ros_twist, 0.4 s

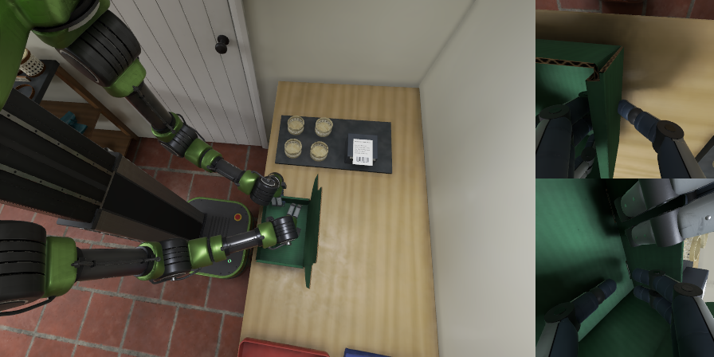R 515 77 842, 15 70 -69, 14 68 72, 19, tips 0 -19 146, 12 17 147, -12 18 146. L 453 134 843, 19 -8 -98, 2 100 -7, 3, tips 0 -2 144, 12 -22 145, -12 -22 145. Base. Camera 532 -165 1881, -13 33 -93, 99 15 -9

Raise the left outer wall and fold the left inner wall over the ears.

right_twist: {linear: {x: 0.001, y: 0.026, z: -0.040}, angular: {x: 0.00, y: 0.00, z: 0.01}}
right_gripper: {position: 0.019}
right_thumb: {thumb_x: 0.000, thumb_y: 0.000, thumb_z: 0.000}
right_index: {index_x: 0.000, index_y: 0.000, index_z: 0.000}
right_middle: {middle_x: 0.000, middle_y: 0.000, middle_z: 0.000}
left_twist: {linear: {x: 0.000, y: 0.000, z: -0.009}, angular: {x: 0.00, y: 0.00, z: 0.00}}
left_gripper: {position: 0.000}
left_thumb: {thumb_x: 0.000, thumb_y: 0.000, thumb_z: 0.000}
left_index: {index_x: 0.000, index_y: 0.000, index_z: 0.000}
left_middle: {middle_x: 0.000, middle_y: 0.000, middle_z: 0.000}
cmd_vel: {linear: {x: 0.000, y: 0.000}, angular: {z: 0.000}}
